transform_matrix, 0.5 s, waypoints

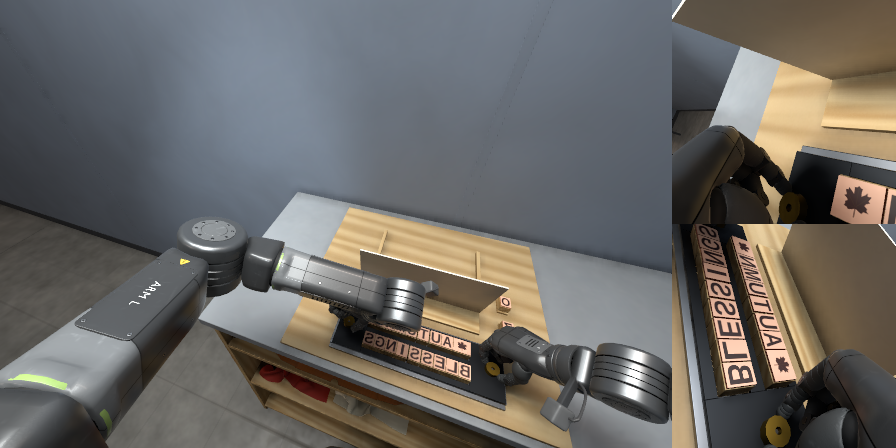R 320 -281 906, 0 0 -100, 82 57 0, 12, tips 15 27 124, 15 66 126, 6 43 74, -10 40 66, -22 39 60. L 390 14 907, -12 17 -98, -81 -58 0, 12, tips 16 -28 125, 15 -67 126, 7 -43 74, -9 -40 66, -22 -39 59. Base. Head 7 42. Camera 75 7 1488, 73 9 -67, 12 -99 0
right matrix: -0.572 0.820 0.001 0.320 0.820 0.572 0.003 -0.281 0.002 0.002 -1.000 0.906; gripper: 0.012; thumb: 0.015 0.027 0.124; index: 0.015 0.066 0.126; middle: 0.006 0.043 0.074; ring: -0.010 0.040 0.066; little: -0.022 0.039 0.060
left matrix: 0.566 -0.815 -0.123 0.390 -0.798 -0.579 0.167 0.014 -0.207 0.003 -0.978 0.907; gripper: 0.012; thumb: 0.016 -0.028 0.125; index: 0.015 -0.067 0.126; middle: 0.007 -0.043 0.074; ring: -0.009 -0.040 0.066; little: -0.022 -0.039 0.059
base: 0.000 0.000 0.000
head: 0.120 0.739

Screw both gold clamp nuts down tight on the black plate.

right matrix: 0.084 0.996 0.001 0.320 0.996 -0.084 0.004 -0.281 0.004 0.001 -1.000 0.905; gripper: 0.000; thumb: 0.016 0.039 0.121; index: 0.017 0.054 0.122; middle: 0.006 0.044 0.069; ring: -0.010 0.040 0.062; little: -0.020 0.040 0.055
left matrix: -0.082 -0.997 0.014 0.389 -0.974 0.083 0.210 0.014 -0.210 0.004 -0.978 0.907; gripper: 0.000; thumb: 0.015 -0.039 0.122; index: 0.016 -0.055 0.123; middle: 0.007 -0.043 0.069; ring: -0.010 -0.040 0.061; little: -0.021 -0.040 0.056
